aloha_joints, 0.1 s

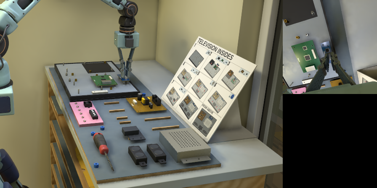R joints -34 49 -19 75 17 59 -77, 584 235 75, 0 0 -100, 100 -1 0, 8. Torso joints 398. Base. Camera 53 -1458 644, 32 88 -35, 95 -32 4
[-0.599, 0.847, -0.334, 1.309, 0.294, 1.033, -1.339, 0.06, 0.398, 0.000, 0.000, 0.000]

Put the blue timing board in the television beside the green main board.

[-0.602, 0.851, -0.332, 1.320, 0.291, 1.011, -1.344, 0.00, 0.398, 0.000, 0.000, 0.000]
